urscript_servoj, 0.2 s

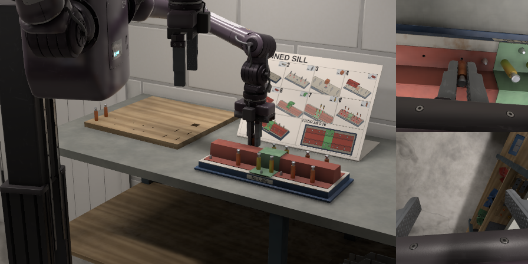R joints 2 137 27 126 -75 52 145, 350 -272 434, 0 0 -100, 0 100 0, 110. L joints 60 66 -78 100 -76 -15 8, 427 336 72, 1 0 -100, 92 -39 1, 11. Torso joints 842. Base. Camera 593 -1474 746, -17 93 -33, 98 18 -1
servoj([0.0308, 2.3892, 0.4747, 2.2006, -1.3120, 0.9102, 2.5251]) # right
rq_move(0) # right
servoj([1.0499, 1.1551, -1.3693, 1.7462, -1.3205, -0.2544, 0.1324]) # left
rq_move(230) # left
set_torso([0.842])
set_base([0.000, 0.000, 0.0000])

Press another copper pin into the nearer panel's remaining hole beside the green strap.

servoj([1.0412, 1.1513, -1.3731, 1.7407, -1.3087, -0.2595, 0.1279]) # left
rq_move(255) # left
